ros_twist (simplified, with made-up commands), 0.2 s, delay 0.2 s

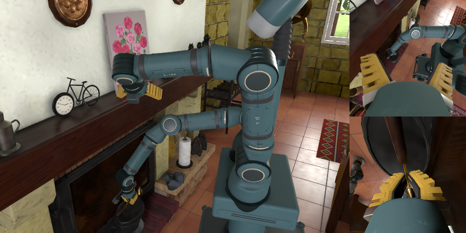R 622 -70 512, 3 -31 -95, 97 -21 10, 3. L 447 184 1200, 8 -76 -65, -99 -11 1, 87. Camera 132 1026 1523, 21 -89 -41, -97 -23 1

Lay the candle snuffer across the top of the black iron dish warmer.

right_twist: {linear: {x: 0.002, y: -0.001, z: -0.025}, angular: {x: 0.00, y: 0.00, z: 0.00}}
right_gripper: {position: 0.000}
left_twist: {linear: {x: 0.000, y: 0.000, z: 0.000}, angular: {x: 0.00, y: 0.00, z: 0.00}}
left_gripper: {position: 0.087}
